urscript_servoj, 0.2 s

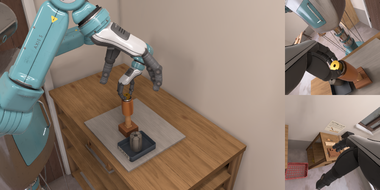R joints 124 15 -52 47 60 -112 25, 533 -196 674, 0 0 -100, 100 0 0, 96, tips 15 -12 123, 21 106 124, 4 106 125. L joints 102 56 -110 77 132 -92 -114, 418 341 248, 0 -1 -100, 64 77 -1, 24, tips 15 -28 124, 24 -67 125, 6 -67 125. Torso joints 426. Base. Camera 626 -704 1005, -10 81 -58, 99 12 -1
servoj([2.1722, 0.2652, -0.9111, 0.8278, 1.0440, -1.9534, 0.4280]) # right
rq_move(0) # right
set_thumb([0.015, -0.012, 0.123]) # right
set_index([0.021, 0.106, 0.124]) # right
set_middle([0.004, 0.106, 0.125]) # right
servoj([1.7723, 0.9811, -1.9217, 1.3456, 2.3118, -1.6142, -1.9821]) # left
rq_move(191) # left
set_thumb([0.015, -0.028, 0.124]) # left
set_index([0.024, -0.067, 0.125]) # left
set_middle([0.006, -0.067, 0.125]) # left
set_torso([0.426])
set_base([0.000, 0.000, 0.0000])

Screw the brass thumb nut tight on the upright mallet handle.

servoj([2.1720, 0.2652, -0.9104, 0.8303, 1.0447, -1.9550, 0.4304]) # right
servoj([1.7819, 0.8760, -1.9542, 1.2960, 2.2457, -1.7616, -2.2510]) # left
rq_move(230) # left
set_thumb([0.015, -0.033, 0.123]) # left
set_index([0.023, -0.064, 0.125]) # left
set_middle([0.006, -0.065, 0.125]) # left
